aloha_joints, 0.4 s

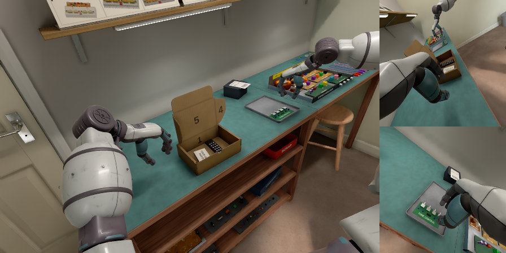R joints 75 75 -51 113 60 -59 34, 697 -416 918, -1 1 -100, 100 9 -1, 34, tips 21 31 153, 30 85 155, 6 85 155. L joints 68 51 -23 93 101 -89 -58, 702 323 952, 2 -17 -99, -11 98 -17, 42, tips 21 -27 153, 29 -90 155, 6 -89 154. Torso joints 423. Base. Camera 159 499 1431, 72 -42 -56, -57 -82 -11
[1.184, 0.882, -0.397, 1.616, 1.759, -1.553, -1.004, 0.36, 0.021, -0.027, 0.153, 0.029, -0.090, 0.155, 0.006, -0.089, 0.154, 1.314, 1.312, -0.890, 1.971, 1.054, -1.035, 0.598, 0.29, 0.021, 0.031, 0.153, 0.030, 0.085, 0.155, 0.006, 0.085, 0.155, 0.423, 0.000, 0.000, 0.000]

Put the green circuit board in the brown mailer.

[1.184, 0.882, -0.398, 1.615, 1.758, -1.554, -1.005, 0.36, 0.021, -0.026, 0.153, 0.029, -0.090, 0.155, 0.006, -0.089, 0.154, 1.285, 1.359, -0.877, 1.935, 1.041, -1.013, 0.634, 0.29, 0.021, 0.031, 0.153, 0.030, 0.085, 0.155, 0.006, 0.085, 0.155, 0.423, 0.000, 0.000, 0.000]
